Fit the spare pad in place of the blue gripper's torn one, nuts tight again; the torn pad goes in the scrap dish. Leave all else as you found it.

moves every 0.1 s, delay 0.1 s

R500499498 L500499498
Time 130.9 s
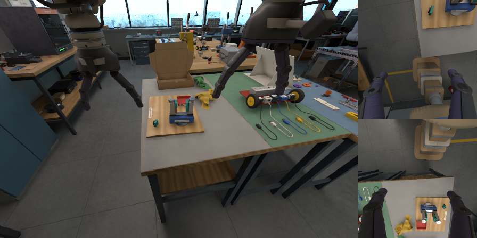C539 R542533317500600500401500490126t500426646i500574647e566475265 L456551329500600500599500511126t500575646i500426647e444488270 E494539

B502497498
B508488492
B516476485
B523464477
B528456472
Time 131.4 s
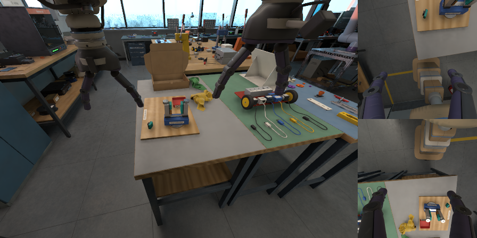C539 R543533318500600500401500490126t500426646i500574647e568475267 L456551330500600500599500511126t500575646i500426647e446489271 E494539

B532449468
B534446466
B533447466
B530452469
B526458473
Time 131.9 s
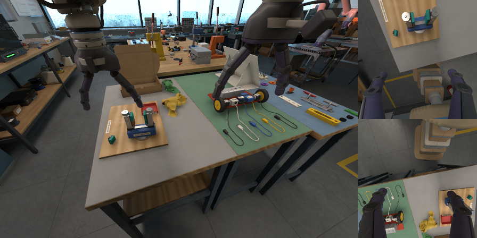C539 R542533317500600500401500490126t500426646i500574647e566475265 L456551329500600499599500511126t500575646i500426647e444488269 E494539

B520468479
B513479486
B507491494
B507497499
B514498501
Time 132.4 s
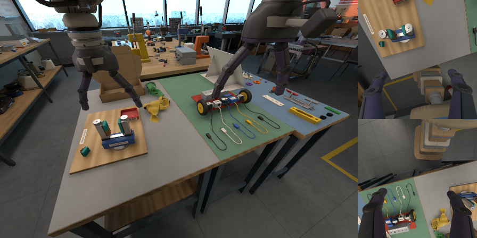C539 R541533316500600500401500490126t500426646i500574647e565475265 L455550329500600500599500511126t500575646i500426647e443488270 E494539

B524496501
B532494500
B536493500
B538493500
B537493500
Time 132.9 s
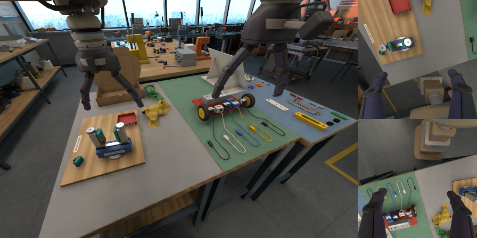C539 R542533317500600500401500490126t500426646i500574647e566475263 L456551329500600499599500511126t500575646i500426647e444488268 E494539

R499498496 B533494500
B526495500
B516497500
hold
hold
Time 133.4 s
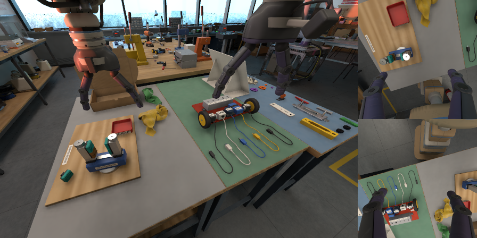C539 R542533316500600500401500490126t500426646i500574647e566475264 L456550328500600499599500511126t500575646i500426647e444488268 E494539

hold
hold
hold
hold
hold
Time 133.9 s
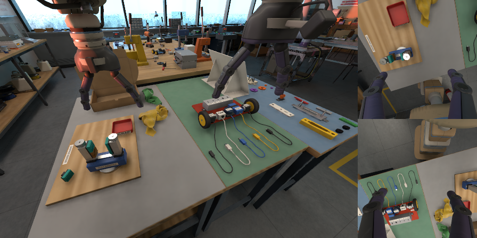C539 R542533317500600500401500490126t500426646i500574647e566475265 L456551329500600499599500511126t500575646i500426647e444488270 E494539

hold
hold
hold
hold
E510501
E535502
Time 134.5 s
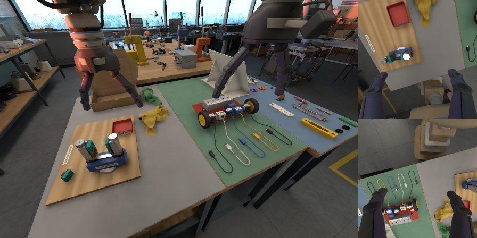C539 R542533317500600500400500490126t500426646i500574647e566475265 L456551329500600500599500510126t500575646i500426647e444488270 E495539

E568505
E600507
E618508
E617508
E598506
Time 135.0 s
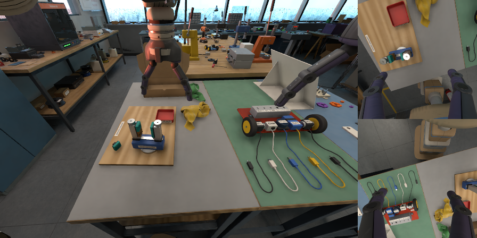C541 R578533290500600500407500536126t500426646i500574647e576474233 L507550340500600500593500464126t500575646i500426647e469488293 E521540

E565504
hold
hold
hold
hold
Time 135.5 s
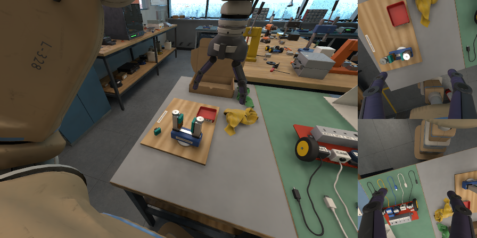C542 R590532272500600500417500556126t500426646i500574647e575474217 L532550337500600500583500444126t500575646i500426647e485487299 E534541

hold
hold
R494504505501504502500t500504500i500496500 L492499503500491500500t500496500i500505500
R488511513503509505500t500512500i500488500e521507504 L484499508500481500500t500488500i500512500
R482518522505515509500t500512500e533511504 L475499515500469500500t500488500i500512500
R477523529506519513500t500510499i500490499e540517506 L468500519500459500500t500490500i500511500e481497516
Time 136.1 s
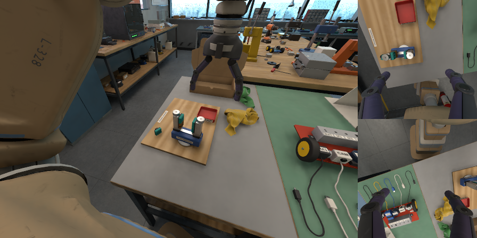C541 R586537277493600503425493565111t500436646i500563647e583476218 L526549341500600500594500467111t500564646i500437647e482487302 E534541

R473526533506522516500t500507500i500489500e543525513 L464502522500454500500t500493500i500511500e474495517
R470528535505523517500t500505500i500489500e543532518 L461506523501452500500t500495500i500511500e472498519
R470529536504524519500t500505500i500488500e539537522 L461517524501452500500t500495500i500511500e469504526
R471529536503523519500t500506500i500489500 L463530522500456501500t500494500i500511500e468512532
R471529536502522520500t500507500i500488500 L468539519500465500500t500493500i500511500e469518534
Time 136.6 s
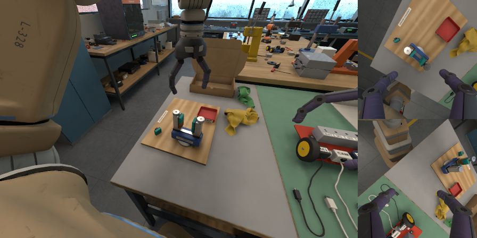C542 R571552296469593517462471588085t500446646i500547647e602492227 L507557353500600500588500547085t500554646i500452647e464487314 E534541

R470530537501522521500t500508500i500488500 L474542515500473500500t500492500i500511500
R471530536499522521500t500508500i500488500 L484536508500484500500t500492500i500512500
R471531536498521522500t500508500i500495500 L492527503500492500500t500492500i500512500
R472530536497520523500t500508500i500495500 L497514500501497500500t500492500i500511500
R472530535496519523500t500508500i500496500 L499504498t500492500i500506500
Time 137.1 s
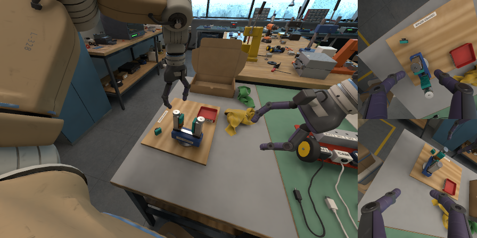C542 R555567315446578530508469595060t500458646i500535647e609515239 L500573357501600500572500570056t500542646i500469647e454495324 E534541

R471531536495519524500t500500499i500498500 Lt500489500i500504500
R470531536495517524500t500513498i500479495 Lt500488500
R472530535494516523500t500505500i500499500 Lt500488497i500519494
R475527531494513521500 Lt500496500i500500499
R480521524495510517500t500500501
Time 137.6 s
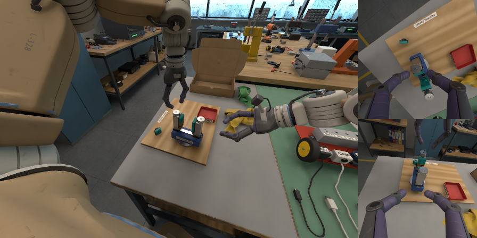C542 R540582334428557540544492590043t500468646i500527646e603540250 L500574357500600500572499570028t500526645i500482644e454495324 E534541

R486514516497507512500 Li500491502
R492507507499504507500
hold
R500499499
hold
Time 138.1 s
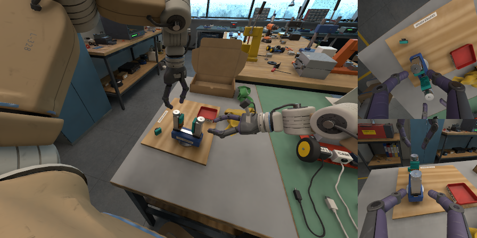C542 R536586339425550543550500587046t500468646i500531647e599546252 L500574357500600500572500570038t500528646i500473646e454495324 E534541

hold
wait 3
R500497496 L500498497
L500497497
hold
hold
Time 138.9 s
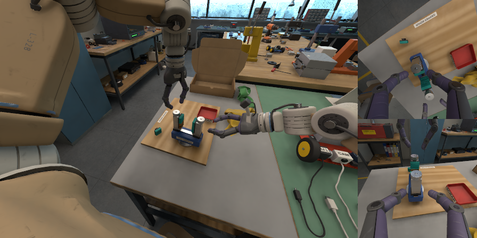C542 R536586339425550543550500587046t500468646i500531647e600546252 L500573357500600500572500570038t500528646i500473646e454495324 E534541

L500499498
hold
R494500500 L500502497
R486502504 L500506496
R478506508 L500510496
R474509510500499500500t500502500i500498500 L499510496500499500500
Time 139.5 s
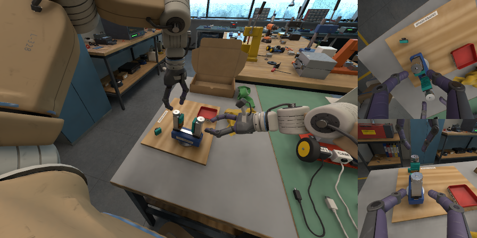C542 R531588341425550543550500587046t500468646i500531647e595547254 L500576356500600500572500570038t500528646i500473646e453496325 E534541

R476509509t500504499i500493499 L500509497
R484506506t500501500i500498500 L500508497
R492503502t500505500i500495500 L501507497
R497501499i500495500 L500506497
Rt500505500 L500505498
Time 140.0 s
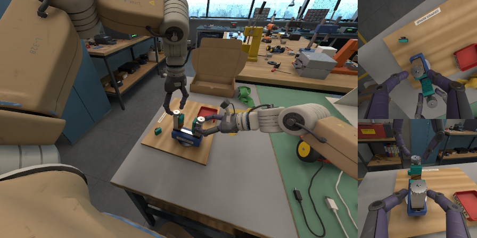C542 R524591344424550542549500587034t500474646i500525647e587548258 L500581355500600500571500570038t500528646i500473646e453499327 E534541

Rt500505500i500495500 L500504499
Rt500505500i500495500
Rt500505500i500501500 L500500498
Rt500502500i500496499 Lt500497499i500501500
Rt500510496i500483494 Lt500494499i500504500
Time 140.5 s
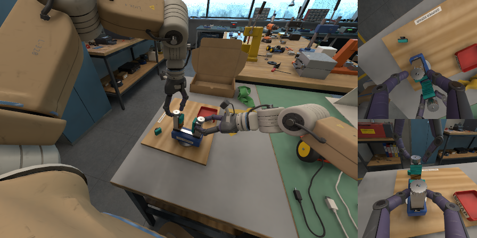C542 R524591344424550542549500587027t500479646i500523647e587548258 L500582356500600500571500570036t500526646i500474646e453499328 E534541

Rt500517493i500471488 Lt500494500
Rt500521491i500468485 Lt500496500i500504500
Rt500520491 Lt500496500i500504500
Rt500521491i500468485 Lt500499500i500504501
Li500504500
Lt500494498i500508498
Lt500485494i500519492
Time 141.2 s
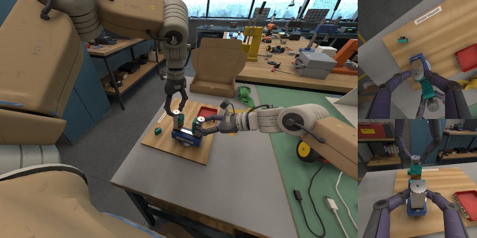C542 R524591344424550542549500587024t500480645i500520646e587548258 L500582356500600500571500570024t500521646i500480646e453499328 E534541

Lt500478491i500529486
Lt500478491i500529486
Lt500478491i500530486
L500499498
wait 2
L499499498500496501500
Rt500530485i500457474 L499499498500491501500t500470484i500542475
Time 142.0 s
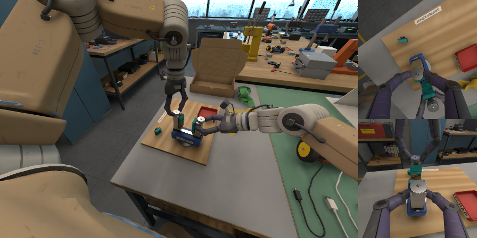C542 R524591344424550542549500587024t500480645i500520646e587548258 L500583356500600500570500572023t500519645i500480646e453500328 E534541

Rt500534480i500451467 L500499498500489500500t500465480i500547468
Rt500535480i500451466 L500499498500489500500t500464479i500548467
L499499498500493500500
Ri500450466
hold
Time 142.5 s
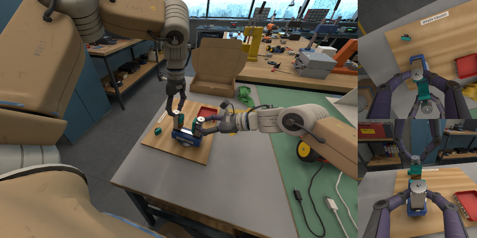C542 R524591344424550542549500587023t500481645i500520646e587548258 L500583356500600500559500581022t500519645i500480646e453500328 E534541

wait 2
L500499498500478500500t500467481i500546469
L500499498500457500500t500468482i500545471
L500499498500446500500t500469484i500544473e503504502
L500499497500445500500
L500499497500445500500t500470484i500543474e504500500
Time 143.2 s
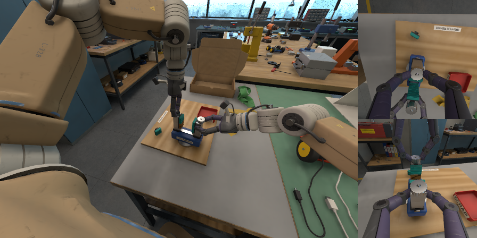C542 R524591344424550542549500587023t500481645i500520646e587548258 L500583356500600500505500600022t500519645i500480646e452502329 E534541

L500499498500445500500t500470485i500542475
L500499498500446500500e504500500
L500499498500445500500
L500499498500446500500e504502501
L500499498500446500500e504500499
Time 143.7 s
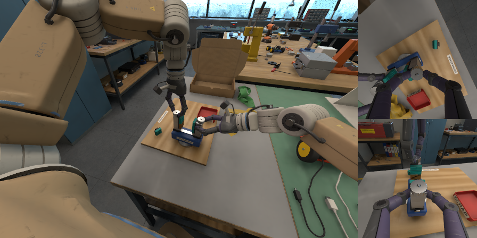C542 R524592344424550542549500587023t500481645i500520646e587548258 L500583356500600500419500559022t500519645i500480646e452502329 E534541

L501499498500446500500
L501499498500445500500e504501500
L501499498500446500500
L501499498500445500500e504499499
L500499498500445500500
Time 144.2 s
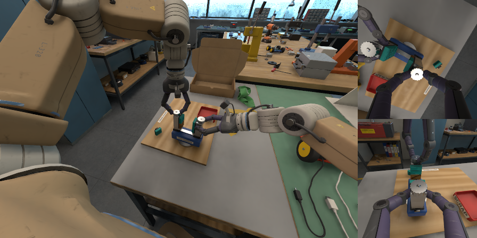C542 R524591344424550542549500587023t500481645i500520646e587548258 L500583355500600499409500458022t500519645i500480646e453502329 E534541

L500498498501445500500e503500500
L500498499500446500500
L501498499500448500500t500478490i500533483e504503502
L500498499500466500500t500492497i500512496
L500497498501490500500t500501500i500499500
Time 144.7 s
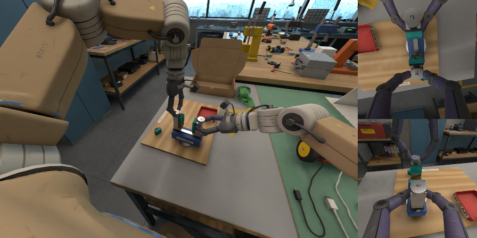C542 R524591344424550542549500587023t500481645i500520646e587548258 L500583356500600499471499404022t500519645i500480646e453503330 E534541

L500497498500521500500t500503500i500497500
L500497498500544500500t500504500i500495500
L500497498500556500500t500506500i500495500
L500497498500557500500e505491493
L500497498500556500500
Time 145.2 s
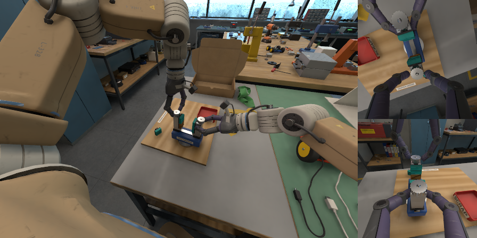C542 R524592344424550542549500587023t500481645i500520646e587548258 L500582355500600500424500435035t500526646i500474646e453500328 E534541

L500497498500557500500
L500498498500557500500e504499499
L500499498500558500500e503503502
L500499498500558500500
L500499498500558500500e503502501
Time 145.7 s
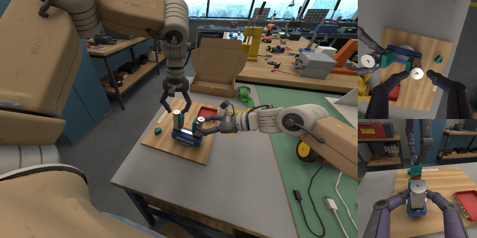C542 R524592344424550542549500587023t500481645i500520646e587548258 L500582355500600500405500532038t500528646i500473646e453498327 E534541

L500498498500557500500
L500498498500558500500e503502501
L500498498500557500500e503503501
L500499498500556500500
L500499498500557500500e503501500
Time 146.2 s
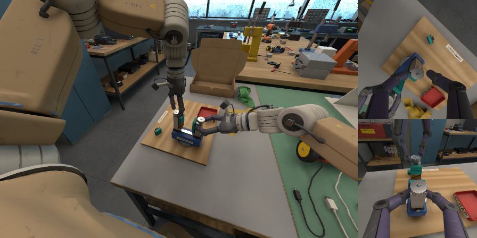C542 R524591344424550542549500587023t500481645i500520646e587548258 L500582355500600499477501597038t500528646i500473646e453498326 E534541

L501498498501558500500
L500499499500557500500e502504502
L500498498500558500500
L500499499500557500500e502504502
L500498498500557500500
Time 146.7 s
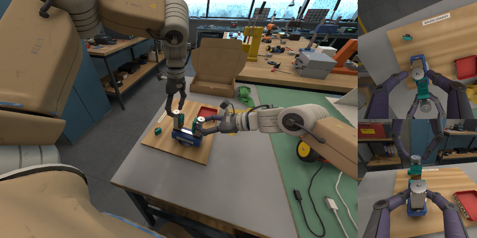C542 R524591344424550542549500587023t500481645i500520646e587548258 L500581356500600500579500562038t500528646i500473646e453498326 E534541

L500499498500557500500e502502502
L500498498500558500500e502503502
L500498498500557500500
L500498498500557500500e503501500
L500499498500556500500
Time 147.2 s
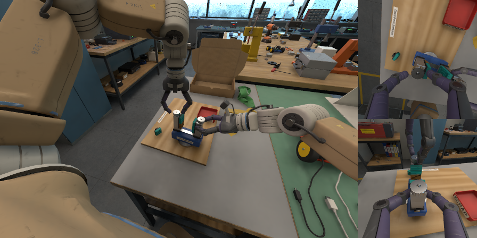C542 R524591344424550542549500587023t500481645i500520646e587548258 L500581355500600500594500465038t500528646i500473646e453498326 E534541

L500500499500558500500e502504503
L500500498500557500500
L500500498500554500500t500496500i500504500
L500500498500534500500
L500500498500514500500t500496500i500504500
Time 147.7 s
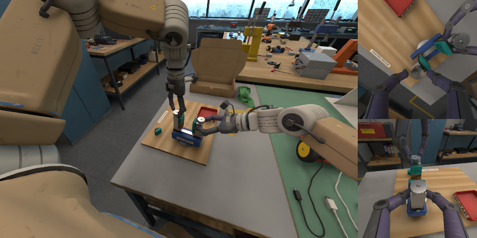C542 R524592344424550542549500587023t500481645i500520646e587548258 L500582356500600500534500406034t500526646i500475646e454497326 E534541

Lt500496500i500504500
L500500498t500496500i500504500
Lt500496500i500504500
Lt500496499i500507498
Lt500485494i500523490
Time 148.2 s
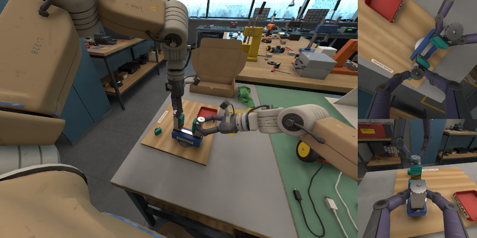C542 R524592344424550542549500587023t500481645i500520646e587548258 L500583355500600500529500404024t500520645i500480646e454498326 E534541

Lt500475488i500538480
L500499499500496500500t500474487i500538479
L500498498500478500500t500478490i500533484
L500498498500457500500t500481492i500528487
L500499498500446500500t500483493i500526489
L500498499500444500500t500484494i500524490
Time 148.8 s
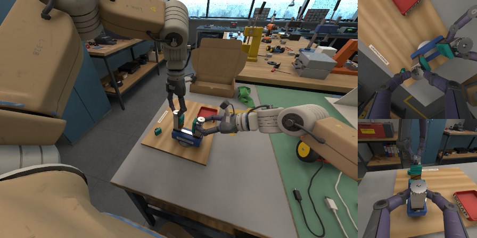C542 R524592344424550542549500587023t500481645i500520646e587548258 L500583355500600499578500438023t500520645i500481646e453500328 E534541

L500498499501443500500t500485494i500522491
L500499498501443500500t500486495i500521492e503506503
L500499498500444500500i500520492
L499498499500444500500t500487495e504501500
L499499499500443500500i500519493e504499499
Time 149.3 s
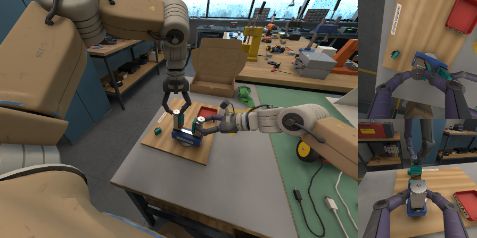C542 R524591344424550542549500587023t500481645i500520646e587548258 L500583355500600500597500524023t500520645i500481646e452502329 E534541

L499499498500444501500e504499499
L499498498500444500500
L499499498500443500500i500518493e504500500
L499499498500442500500
L499498498500443501500e505500499
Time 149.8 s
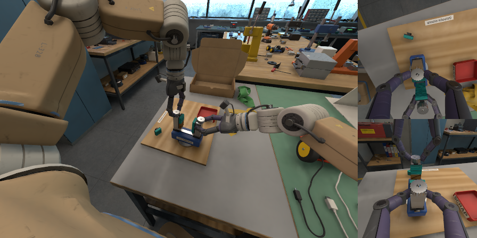C542 R524591344424550542549500587023t500481645i500520646e587548258 L500583355500600500530500595023t500521645i500481646e452502329 E534541

L499499498500444501500
L499499498500444500500e504500500
L499499498500443500500
L499498498500444500500e504499499
L499499498500443500500
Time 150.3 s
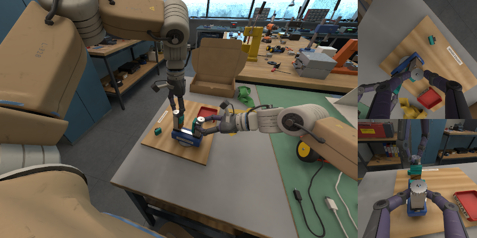C542 R524591344424550542549500587023t500481645i500520646e587548258 L500583356500600500435500576023t500520645i500480646e452502329 E534541

L499499498500443500500e504499499
L499499498500443500500
L500498497500443500500e505499499
L500498497500443500500
L500498497500444500500e505501500
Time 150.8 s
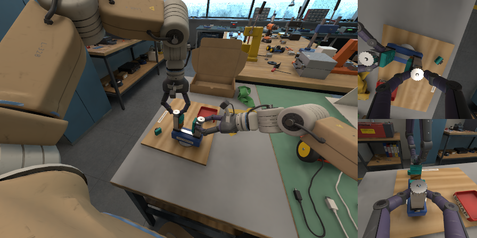C542 R524591344424550542549500587023t500481645i500520646e587548258 L500583355500600500401500486023t500520645i500480646e452502329 E534541

L500498498500443500500e504501500
L500498498500442500500e504499499
L500498498500442500500
L500498498500447500500t500491497i500514495e503504502
L501497498500465500500t500497499i500505499
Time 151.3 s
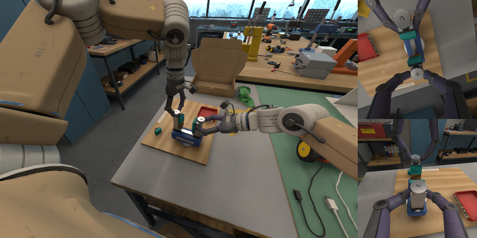C542 R524591344424550542549500587023t500481645i500520646e587548258 L500583355500600500465500406024t500520645i500480646e452502329 E534541

L501497498500491500500t500501500i500499500
L500497498500520500500t500503500i500497500
L500497498500543500500t500504500i500496500
L500496498500555500500
L501497498500558500500e505491493
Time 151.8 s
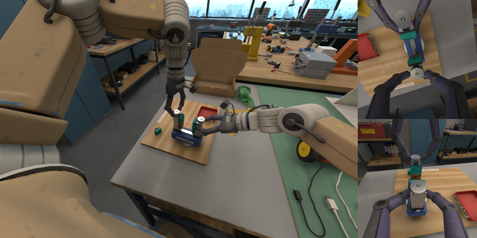C542 R524591344424550542549500587023t500481645i500520646e587548258 L500582355500600500428500431032t500525645i500476646e453501328 E534541

L500498498500558500500t500501500i500498500
L500498498500558500500t500502500i500498500e503496497
L500498498500557500500i500498500
L500498498500557500500e502502501
L500498498500557500500
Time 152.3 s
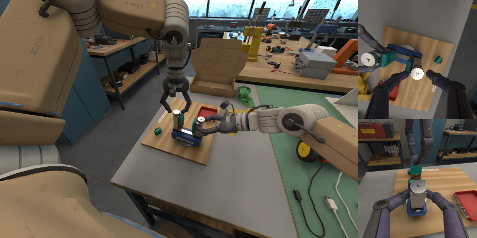C542 R524591344424550542549500587023t500481645i500520646e587548258 L500582355500600500407500536037t500527645i500473646e453498326 E534541

L500499499500557500500e503503501
L500498498500557500500e503504502
L500499498500556500500
L500499498500557500500e503501501
L500498498500557500500
